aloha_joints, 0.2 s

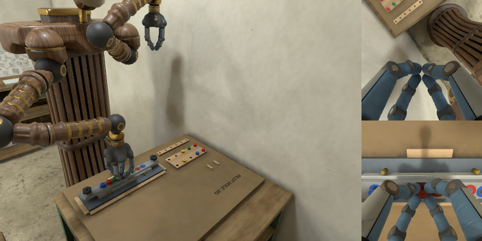R joints 57 83 -114 135 68 -79 48, 454 -203 98, 0 0 -100, 84 55 0, 16, tips 0 -17 179, 20 0 179, 1 19 179, -16 1 179. L joints -61 107 31 135 -148 -112 -6, 289 252 622, 0 0 -100, 0 -100 0, 10, tips 0 14 179, 14 0 178, 0 -15 179, -14 0 178. Torso joints 415. Base. Camera 1169 -782 867, -49 74 -46, 82 57 4
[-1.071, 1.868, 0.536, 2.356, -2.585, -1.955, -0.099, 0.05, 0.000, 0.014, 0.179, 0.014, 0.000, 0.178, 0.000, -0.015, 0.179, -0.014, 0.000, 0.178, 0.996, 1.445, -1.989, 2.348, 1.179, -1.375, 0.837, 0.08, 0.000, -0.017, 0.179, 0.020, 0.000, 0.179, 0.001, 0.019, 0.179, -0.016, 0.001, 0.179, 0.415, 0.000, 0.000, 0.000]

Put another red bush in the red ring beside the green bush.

[-1.071, 1.868, 0.537, 2.356, -2.585, -1.955, -0.099, 0.05, 0.000, 0.014, 0.179, 0.015, 0.000, 0.179, 0.000, -0.015, 0.179, -0.015, 0.000, 0.179, 0.996, 1.445, -1.989, 2.348, 1.179, -1.375, 0.837, 0.09, 0.000, -0.018, 0.179, 0.021, 0.000, 0.179, 0.001, 0.020, 0.179, -0.017, 0.001, 0.179, 0.415, 0.000, 0.000, 0.000]
